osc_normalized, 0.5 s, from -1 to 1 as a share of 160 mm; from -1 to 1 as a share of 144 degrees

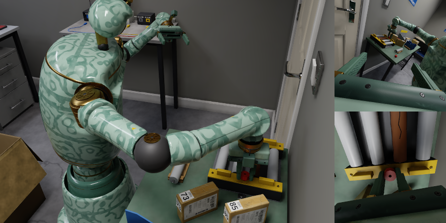R 584 -368 67, 0 0 -100, 97 -22 0, 26. L 409 331 237, 25 -95 -17, -95 -28 17, 110. Base. Camera 358 -1017 760, 0 83 -56, 100 -3 -4

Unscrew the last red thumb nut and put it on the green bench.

[-0.002, -0.003, 0.001, -0.001, 0.000, 0.425, 1.00, 0.000, 0.000, 0.000, 0.000, 0.000, 0.000, -1.00, 0.000, 0.000, 0.000]
